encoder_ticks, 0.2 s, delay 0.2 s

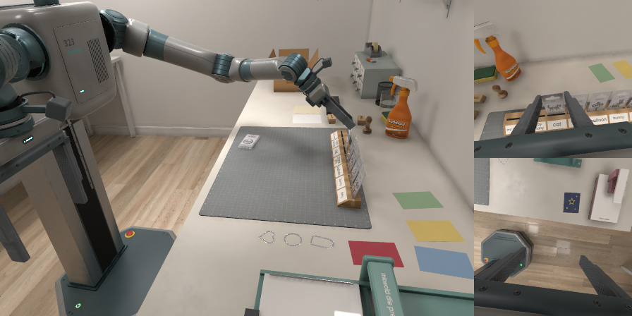R joints 13 111 -20 129 -77 73 -149, 366 -507 242, 0 0 -100, 0 -100 0, 128. L joints 61 24 -56 74 30 -64 46, 896 196 132, 72 -3 -69, 2 -100 6, 53. Torso joints 692. Base. Camera 773 -828 564, -22 84 -49, 97 22 -7
2197,3312,1821,3511,1171,2876,347,128,2739,2326,1410,2895,2384,1321,2572,53,692,0,0,2048

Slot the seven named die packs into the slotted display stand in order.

2197,3312,1821,3511,1171,2876,348,128,2728,2327,1410,2893,2378,1331,2574,47,692,0,0,2048
